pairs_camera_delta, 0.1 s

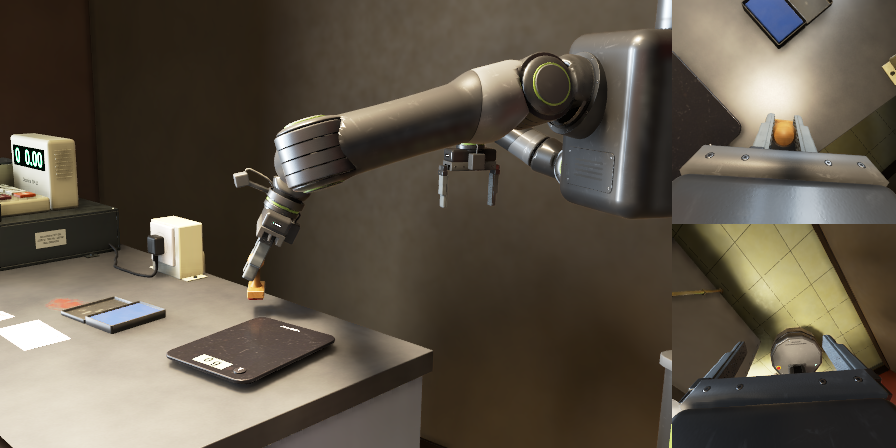R 303 -53 1666, -1 98 20, 96 -5 27, 110. L -154 84 1303, -45 88 14, -10 -20 97, 26. Camera 1318, 1 -98 -20

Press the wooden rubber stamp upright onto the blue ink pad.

R: position x=+0 y=+0 z=-1 rotation rx=+0.1 ry=+0.0 rz=+0.1 | L: position x=-43 y=-4 z=-11 rotation rx=-0.1 ry=+8.3 rz=+1.6 grip=-26
